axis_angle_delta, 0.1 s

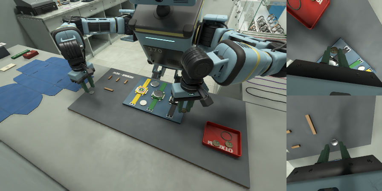R 551 -235 49, 0 1 -100, 100 0 0, 32. L 512 240 73, 0 0 -100, 51 -86 0, 23. Base. Camera 869 262 493, -61 -35 -71, -45 89 -5

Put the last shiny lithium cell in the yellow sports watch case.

right position: 0.0 0.0 0.0
left position: 1.4 4.8 0.0; rotation: 0.00 0.00 -1.00 5.0; gripper: 2.0
base: 0.0 0.0 0.0
